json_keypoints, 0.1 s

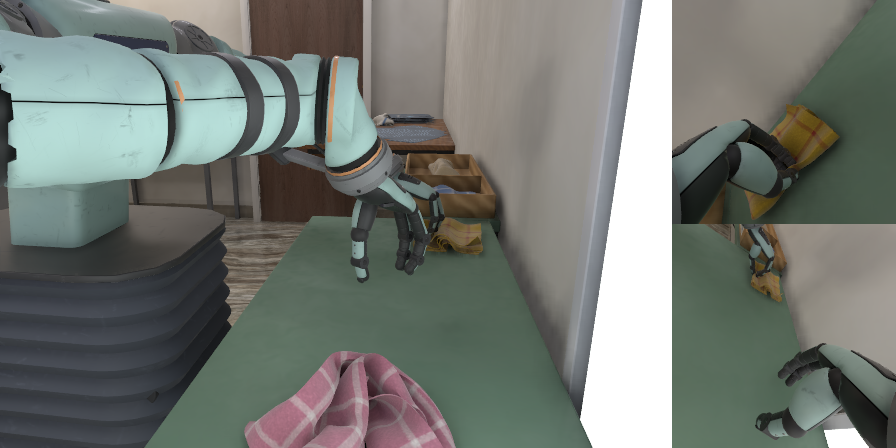R 459 -146 89, -4 -4 -100, 70 71 -6, 46, tips 13 10 104, 18 69 105, 3 69 105. L 508 225 12, 14 -2 -99, -98 11 -14, 0, tips 13 -35 102, 17 -46 104, 3 -47 104. Base. Camera 489 -668 297, -15 95 -29, 99 15 -1
{"right": {"points": [464.4, -141.7, 208.8, 436.3, -169.8, 90.9, 482.3, -122.8, 87.1], "thumb": [13.0, 10.4, 104.2], "index": [17.9, 68.8, 105.2], "middle": [3.1, 68.9, 104.8]}, "left": {"points": [490.6, 227.1, 131.0, 497.9, 226.3, 10.8, 517.5, 224.0, 13.7], "thumb": [13.1, -34.8, 102.4], "index": [17.4, -46.4, 104.0], "middle": [3.2, -47.3, 103.7]}, "base": [0.0, 0.0, 0.000]}

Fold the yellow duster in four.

{"right": {"points": [464.6, -141.6, 208.7, 436.5, -169.7, 90.8, 482.4, -122.8, 87.0], "thumb": [12.6, 11.0, 104.2], "index": [17.9, 68.4, 105.2], "middle": [3.1, 69.0, 104.8]}, "left": {"points": [490.7, 227.1, 132.4, 497.8, 226.2, 12.2, 517.5, 224.0, 15.1], "thumb": [14.0, -40.4, 100.4], "index": [17.1, -41.5, 102.0], "middle": [3.3, -46.1, 103.3]}, "base": [0.0, -0.1, 0.000]}
